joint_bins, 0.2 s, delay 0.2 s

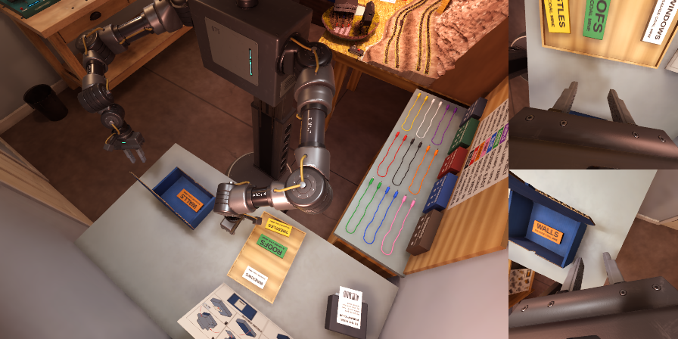R joints 73 39 -85 99 -68 -14 -71, 546 -203 181, 17 26 -95, 60 -79 -11, 36. L joints 81 37 -110 98 -65 -11 66, 490 280 115, 1 0 -100, 99 11 1, 56. Torso joints 926. Base. Camera 663 536 1088, -36 -32 -88, -63 78 -3

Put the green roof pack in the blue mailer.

128 128 128 128 128 128 128 84 124 152 127 128 136 128 106 130 128 128 128 128
